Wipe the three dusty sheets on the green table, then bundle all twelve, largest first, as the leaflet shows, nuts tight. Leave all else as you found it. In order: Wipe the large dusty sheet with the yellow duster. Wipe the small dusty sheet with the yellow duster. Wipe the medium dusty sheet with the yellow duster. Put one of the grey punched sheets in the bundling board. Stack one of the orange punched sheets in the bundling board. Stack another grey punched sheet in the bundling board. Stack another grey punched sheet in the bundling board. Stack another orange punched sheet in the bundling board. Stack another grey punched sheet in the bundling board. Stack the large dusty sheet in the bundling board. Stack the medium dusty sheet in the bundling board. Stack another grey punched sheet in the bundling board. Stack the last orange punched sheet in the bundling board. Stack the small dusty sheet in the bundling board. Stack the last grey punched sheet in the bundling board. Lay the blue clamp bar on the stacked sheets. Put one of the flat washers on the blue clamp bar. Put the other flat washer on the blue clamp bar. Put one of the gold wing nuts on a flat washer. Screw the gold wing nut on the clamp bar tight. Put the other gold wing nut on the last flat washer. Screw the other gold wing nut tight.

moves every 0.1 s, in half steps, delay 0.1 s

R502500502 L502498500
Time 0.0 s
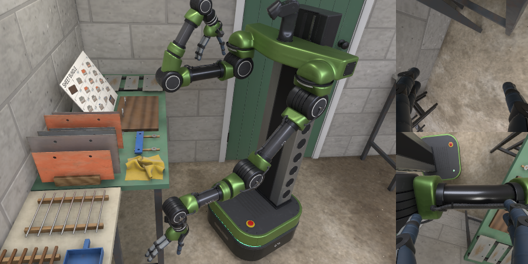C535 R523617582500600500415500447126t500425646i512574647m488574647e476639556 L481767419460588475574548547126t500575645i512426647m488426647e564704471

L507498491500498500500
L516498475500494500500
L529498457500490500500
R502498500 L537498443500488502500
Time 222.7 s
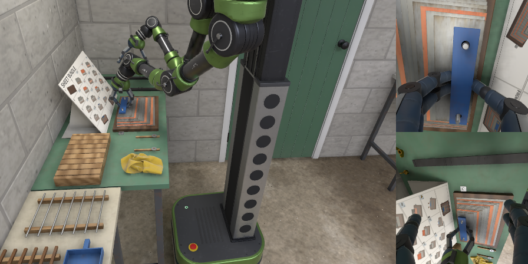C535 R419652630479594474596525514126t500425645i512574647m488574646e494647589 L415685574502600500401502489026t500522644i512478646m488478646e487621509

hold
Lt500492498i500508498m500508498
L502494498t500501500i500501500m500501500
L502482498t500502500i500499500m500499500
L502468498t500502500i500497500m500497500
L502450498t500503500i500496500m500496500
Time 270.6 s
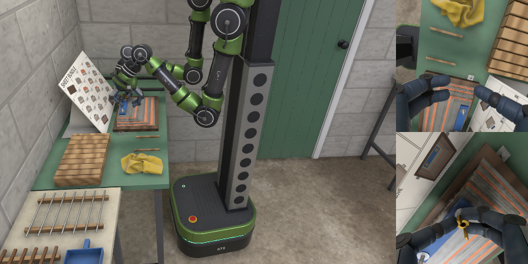C535 R413684589508600501562494578005t500486629i512507630m488512629e502652609 L435654516500600500404499473033t500525629i512476631m488476630e519652505

hold
R502502498
Rt500504498m500496499
hold
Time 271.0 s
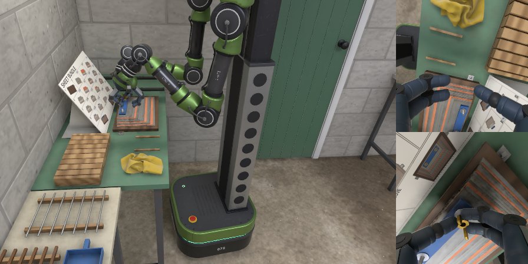C535 R413685589508600501562494578005t500486628i512507630m488512629e503652609 L435654516500600500404499473033t500525629i512476631m488476630e519651505

R504500500
R504502500
hold
hold
hold
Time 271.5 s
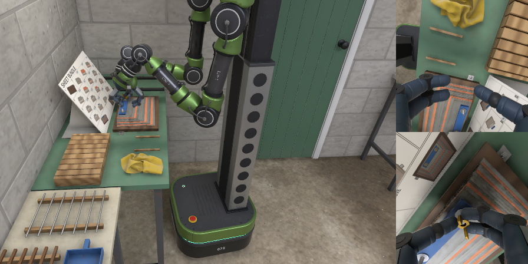C535 R413685589508600501562494578005t500487628i512507630m488512630e503652609 L435655516500600500404499473033t500525629i512476631m488476630e519652505

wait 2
R502502500
R502504500
hold
R504504500
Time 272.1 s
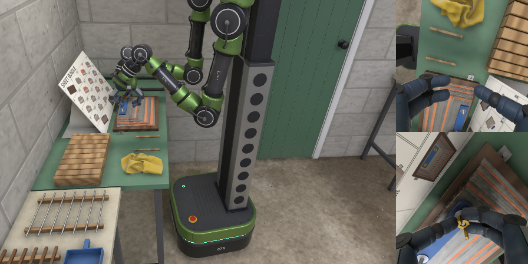C535 R413685589508600501562494578005t500487628i512507630m488512630e503652609 L435655516500600500404499473033t500525629i512476631m488476630e519652505

hold
R502504500
hold
R502504500
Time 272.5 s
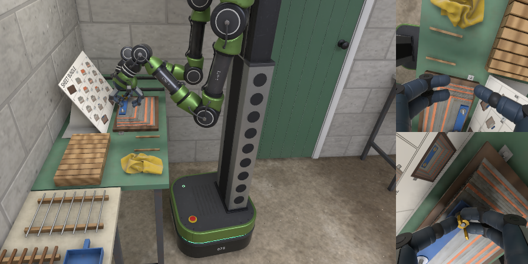C535 R413686589508600501562494578005t500487628i512507630m488512630e503652609 L435654516500600500404499473033t500525629i512476631m488476630e519652505

R502502500500500500500
hold
R502502500500500498500
R504504500
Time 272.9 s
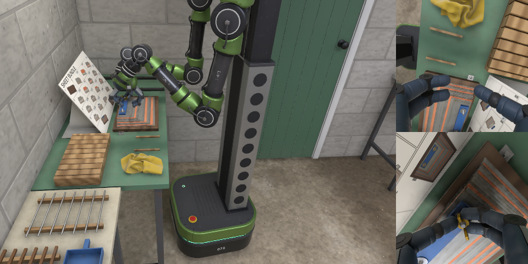C535 R413686589508600501562494579005t500487628i512507630m488512630e503652609 L435654516500600500404499473033t500525629i512476631m488476630e519651505

R502504500500500498500
hold
R502504500498500498500
R502502500
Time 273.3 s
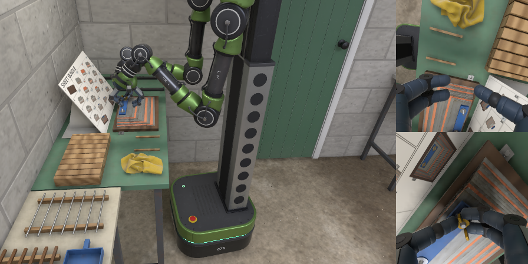C535 R413687589509600501562494579005t500487628i512507630m488512630e502652609 L436654516500600500404499473033t500525629i512476631m488476630e519651505

R502498500500500500500
hold
hold
hold
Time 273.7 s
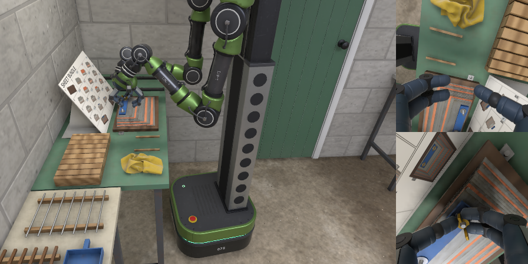C535 R413686589510600501562494579005t500487628i512507630m488512630e502652609 L435654516500600500404499473033t500525629i512476631m488476630e519652505

hold
Ri500498498m500496499
R502496500t500502499i500499499m500498499
R502492500t500499500i500501500m500499500
R500486502t500498500i500502500m500502500
R497478506t500497500i500503500m500503500
R491476515500500502500t500497500i500504500m500504500
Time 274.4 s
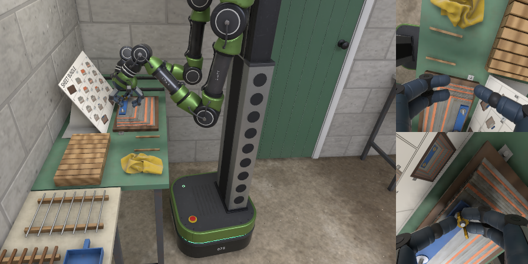C535 R413685590510600501562493579009t500485629i512508630m488513631e502652609 L435655516500600500404499473033t500525629i512476631m488476630e519652505

R488478523500500502500t500492500i500513500m500509500
R489484533500500504500t500484501i500520500m500516500
R493486541500500504500t500477513i500526510m500522510
R504492546500500506500t500478516i500526516m500524516
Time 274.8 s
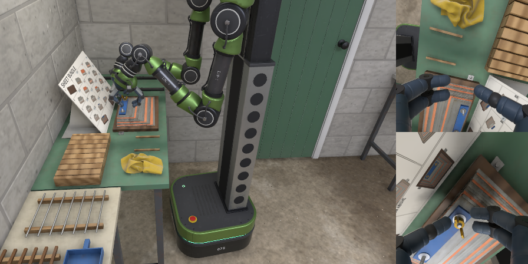C535 R411682593508600501562494579026t500477629i512519630m488521631e499652609 L435654516500600500404499473033t500525629i512476631m488476630e519652505

R512494545500500506500t500487513
R524498542499500508500t500493506
R531498540499500508500t500497502
R541500531501500508500
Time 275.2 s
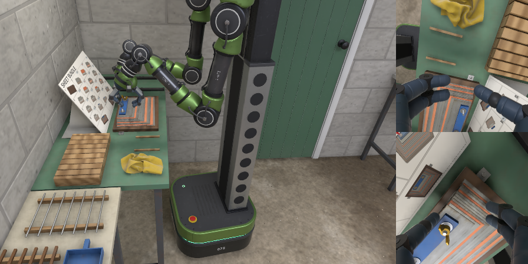C535 R413681602504600500562497579073t500455645i512545646m488545646e502652609 L435654516500600500404499473033t500525629i512476631m488476630e519652505

R546500520501500508500
R547500508
R544502498
R537502487
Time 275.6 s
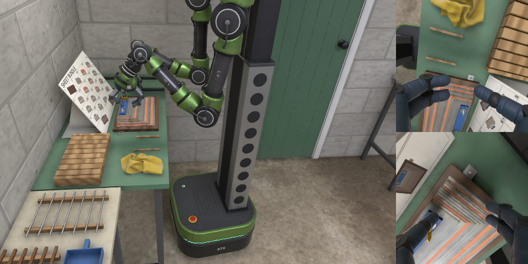C535 R420681605500600500562500579074t500454646i512545646m488545646e512652609 L436654516500600500404499473033t500525629i512476631m488476630e519652505

R527502482
R517500485
hold
hold
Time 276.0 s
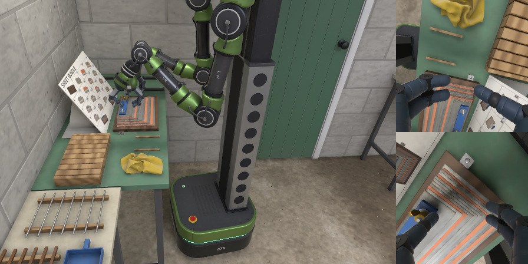C535 R424682602500600500562500579074t500454646i512545646m488545646e517652608 L435654516500600500404499473033t500525629i512476631m488476630e519651505

hold
R507500487
R510498477500498502500
R503498468500488502500
R491498465498474500500
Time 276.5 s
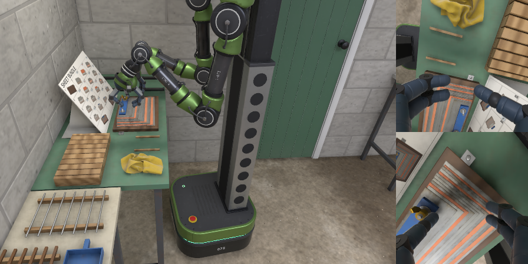C535 R425682601500600500562500579074t500454646i512545646m488545646e518652608 L435654516500600500404499473033t500525629i512476631m488476630e519651505

R473500468498464500500
R460500475500460500500t500497500
R447498490500458500500
R442498505500458500500t500496500
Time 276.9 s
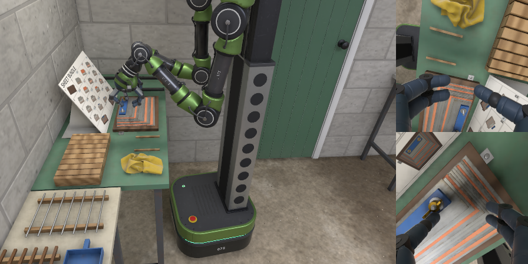C535 R422682596500600500547500588072t500456646i512545646m488545646e512652609 L436654516500600499404499473033t500525629i512476631m488476630e519651505

R446498521500458500500t500496500
R453498534500460500500
R467498543500460500500
R484498547500462500500
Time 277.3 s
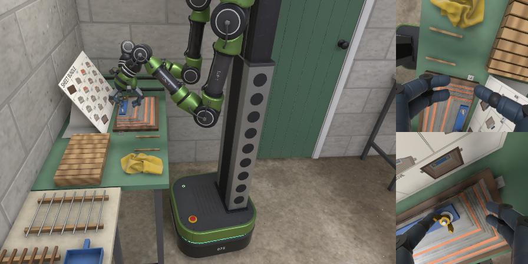C535 R412682598500600500523500597077t500451646i512545646m488545646e499652610 L435655515500600500404499473033t500525629i512476631m488476630e519652505

R505498542500474500500t500503500
R525498532t500504500
R540498517500496500500t500506500
R546500502t500506500
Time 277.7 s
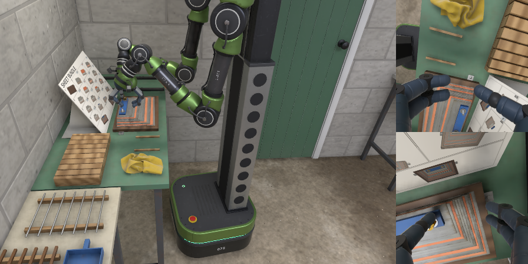C535 R411682605500600500507500600079t500449645i512545646m488545646e494652611 L435655516500600500404499473033t500525629i512476631m488476630e519652505

R547500484t500504500
R538500471
R521498460t500499500
R504500455t500497500
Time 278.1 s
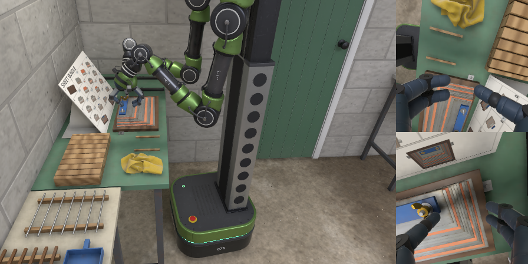C535 R418682604500600499506501600071t500457645i512545646m488545646e501652610 L436654516500600499404499473033t500525629i512476631m488476630e519652505

R487500459t500496500
R473500466t500495500
R462498481t500495500
R458498497t500495500
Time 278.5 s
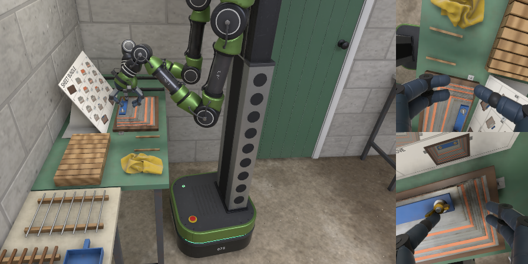C535 R417682597500600500506500600072t500456645i512545646m488545646e500652610 L436654516500600499404499473033t500525629i512476631m488476630e519652505

R461498515
R470498529
R485498539
R501498542t500502500
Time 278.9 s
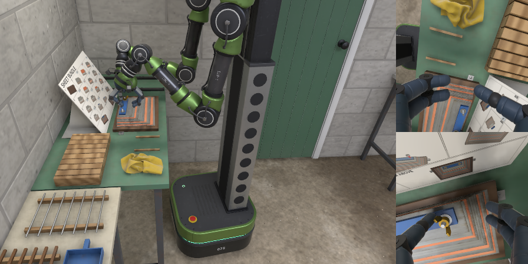C535 R411682597500600500506500600078t500450645i512545646m488545646e493652610 L435655515500600500404499473033t500525629i512476631m488476630e519652505

R519498539t500504500
R533498531t500505500
R542500517t500506500
R546500502t500506500
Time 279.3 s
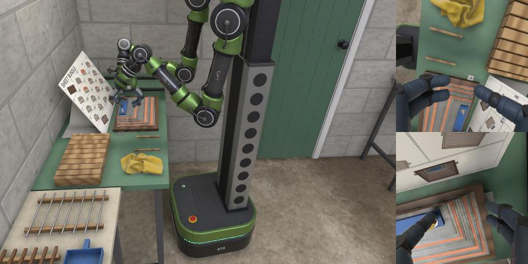C535 R411682605500600499506501600079t500449645i512545646m488545646e494652611 L435655516500600500404499473033t500525629i512476631m488476630e519652505

R545500484t500504500
R538500471
R521500458
R504500453
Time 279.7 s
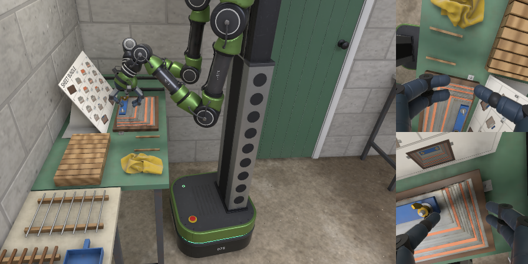C535 R418682604500600499507501600071t500457645i512545646m488545646e501652610 L436654516500600499404499473033t500525629i512476631m488476630e519652505

R487500459t500497500
R473500468t500495500
R462498483
R458498497t500495500
